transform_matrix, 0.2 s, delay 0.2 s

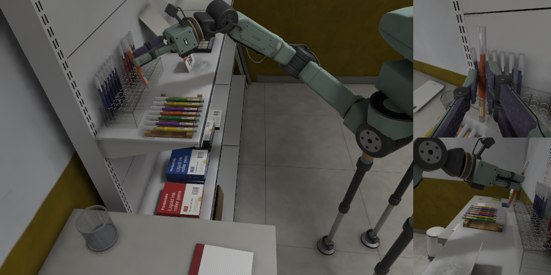R 865 -179 382, 94 26 -22, 24 -96 -14, 10. Base. Camera 786 532 728, -8 -73 -68, -98 17 -7
matrix: 0.251 0.237 0.938 0.865 -0.077 -0.962 0.263 -0.179 0.965 -0.139 -0.223 0.382; gripper: 0.010
base: 0.000 0.000 0.000

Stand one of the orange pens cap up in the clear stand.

matrix: 0.019 0.259 0.966 0.872 -0.007 -0.966 0.259 -0.179 1.000 -0.012 -0.017 0.377; gripper: 0.008
